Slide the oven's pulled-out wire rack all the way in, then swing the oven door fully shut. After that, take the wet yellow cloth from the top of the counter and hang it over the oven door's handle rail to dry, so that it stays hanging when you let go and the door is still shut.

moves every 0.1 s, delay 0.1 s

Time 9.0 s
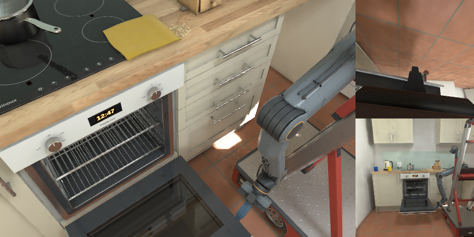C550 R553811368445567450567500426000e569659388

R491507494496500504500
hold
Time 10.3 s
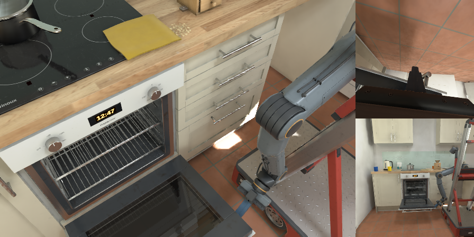C550 R550800367442562447567500426000e568655388

R490443502501502503500
R487443504502503503500
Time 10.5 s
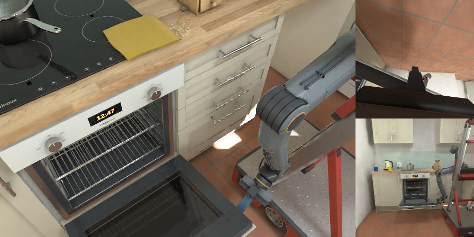C550 R550790368440561448566501425000e566646387

R485444506502504503500
R483444508501504503500
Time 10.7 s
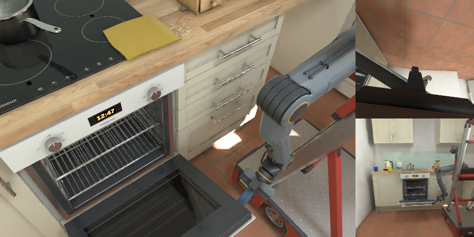C550 R548779370438561451564503423000e564636386

R481445512502505503500
R479446515502506503500
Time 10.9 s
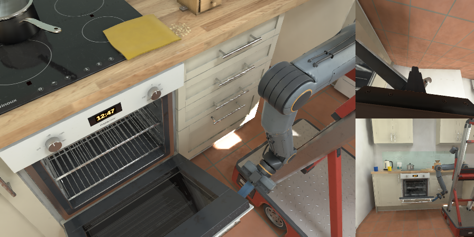C550 R546768373436561453561504421000e563625387

R477449518502507503500
R475451521502508503500
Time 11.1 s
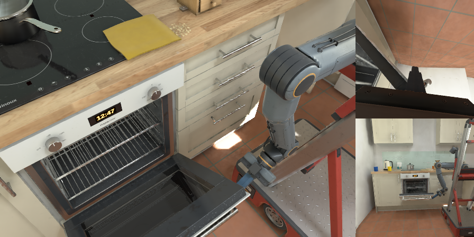C550 R543757376433561457557505418000e563615390

R473454525502509502500
R471457529502510502500
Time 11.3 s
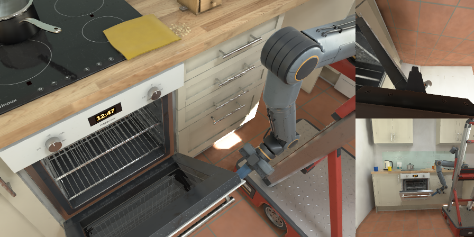C550 R539748382430560462552507415000e562605393

R469461533502511502500
R468464535502511502500
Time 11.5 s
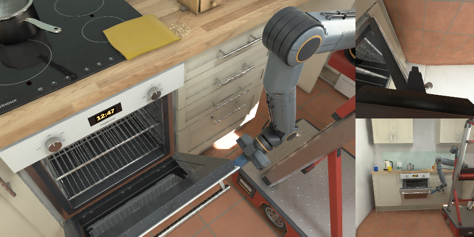C550 R534740388426560468545508411000e562596399

R467468538502513502500
R466471539502514501500
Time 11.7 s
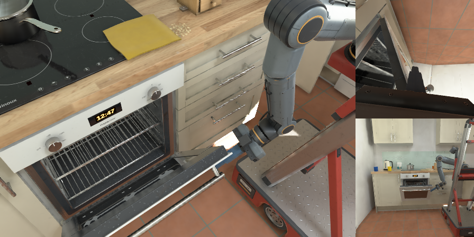C550 R528732396423559475538509408000e562588405

R466476540503515500500
R466480541503517501500
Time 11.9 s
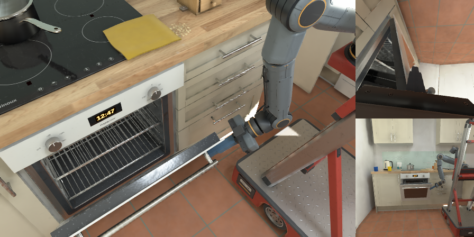C550 R522727404421559484528511405000e563581410

R468485541502518501500
R469489540502518501500
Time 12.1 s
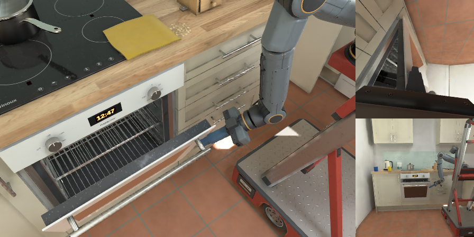C550 R515722412419558495516513402000e565576414

R471493538502518500500
R474496535502517500500
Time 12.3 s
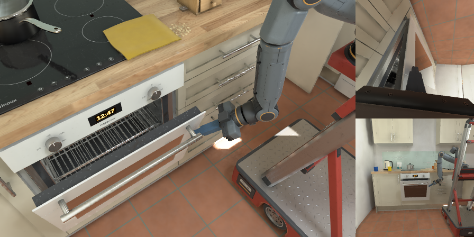C550 R509720421419558506503514401000e565573416

R478496531501516500500
R482497526501514500500
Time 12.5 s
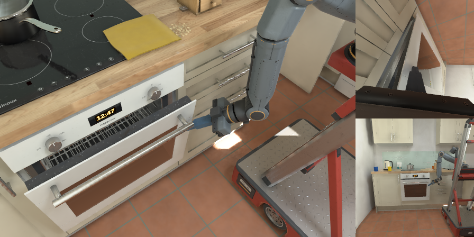C550 R503718428420558517490516402000e565572418

R487497518501511500500
R491498513501508500500
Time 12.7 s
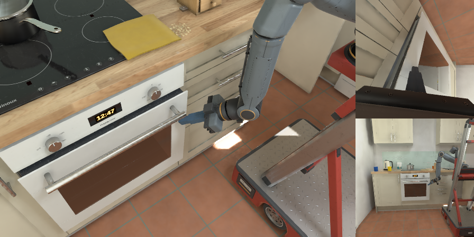C550 R499718435423558526479516403000e565572420

R495498507
hold
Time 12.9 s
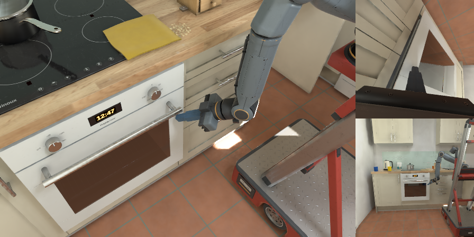C550 R497717437425558531473516405000e565572420

hold
R510496497501499499500
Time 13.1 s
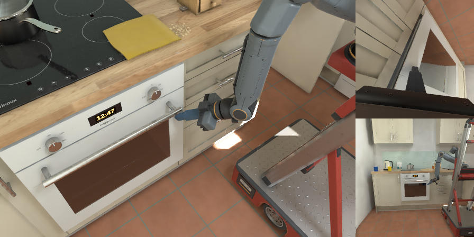C550 R496717438425558532473517405000e565572420

R522491493501497497500
R531482489500495495500
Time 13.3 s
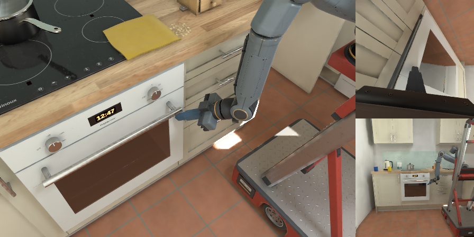C550 R498717437425558532473517405000e566571419

R535472487499494493510
R529461488497493493509
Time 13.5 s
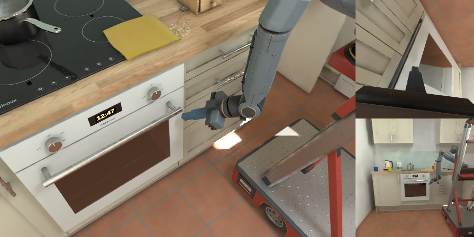C550 R505713435426561529478518404000e570566419

R518454490496493493516
R509450493495493494500
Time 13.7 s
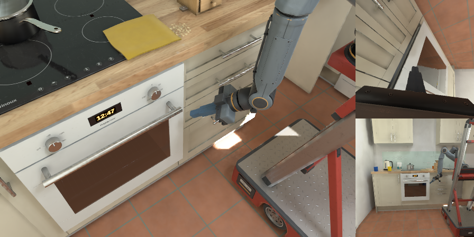C550 R511705432428565524484517403000e579555421

R505448494495493495517
R503447494495492495500
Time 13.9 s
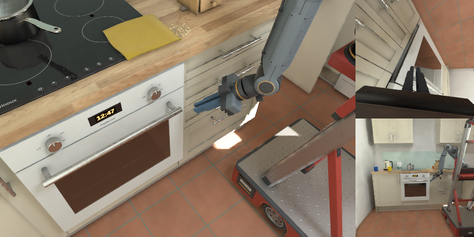C550 R514694430430569518490515402008e590543426

R502447494495491495516
R501447495496490496500
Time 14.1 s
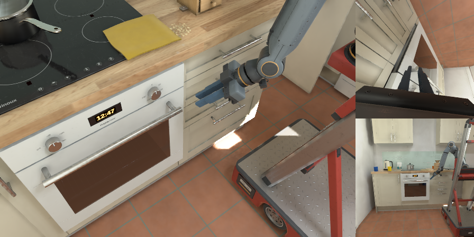C550 R515682429431572511496511401023e603534432

R501447494497490497510
R501447495498489497500
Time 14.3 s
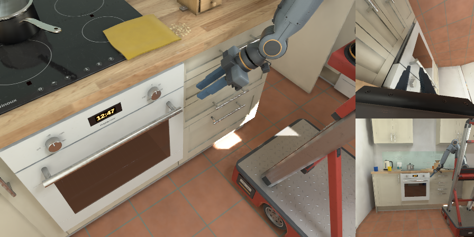C550 R515671428433574503504508400030e616528437

R498448497498488497508
R494449502499488498500
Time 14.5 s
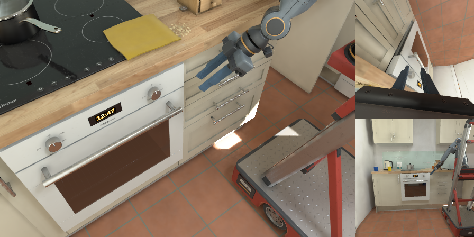C550 R515659426434575496513506401040e628524441

R488450506499489498500
R480455513500489497500
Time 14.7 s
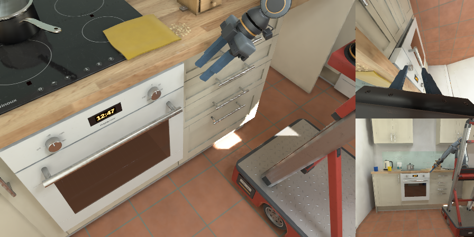C550 R514648427436576490522505403048e637523444

R474462519501490497500
R468472525501491496500
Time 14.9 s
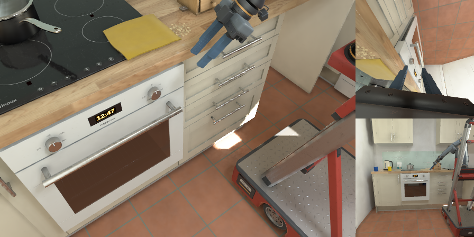C550 R510637429439578484530504405048e640522445

R464480528501491494500
R462486530501491494500
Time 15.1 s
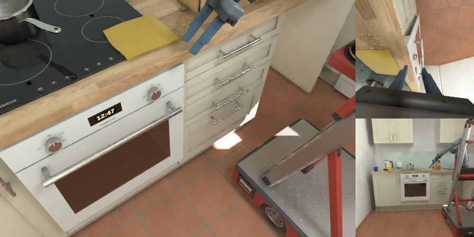C550 R504630434442579480537504407048e636523446

R462489532501492495500
R462495533502492495500
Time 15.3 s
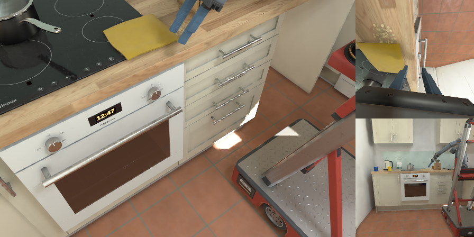C550 R495627441448582477544502410048e627524448

R463501532502493495500
R469506528501496496500
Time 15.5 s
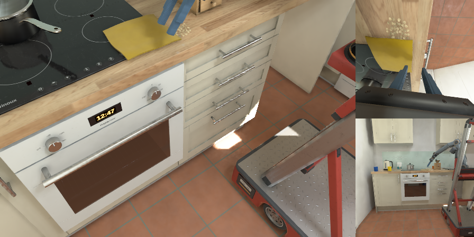C550 R487625448453585475550501413048e617527451

R477509522
R488506512500500500500
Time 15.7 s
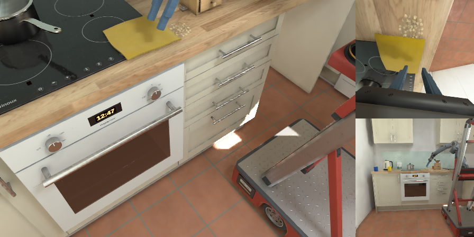C550 R480627455458587473553500415048e608531454

R496502504
hold
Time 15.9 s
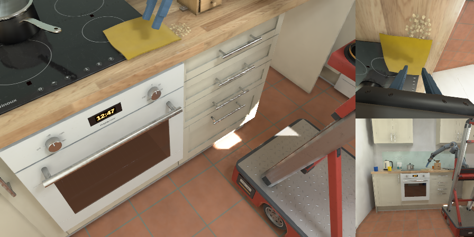C550 R477628458458587473554500416048e604533456

hold
R498506495
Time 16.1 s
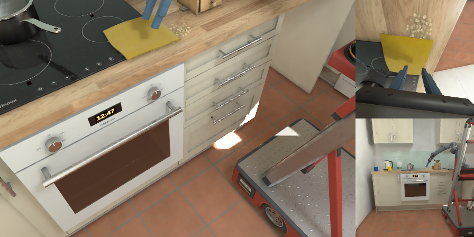C550 R477628458458587473554500416048e604533456

R495513490
R492520485500499500500
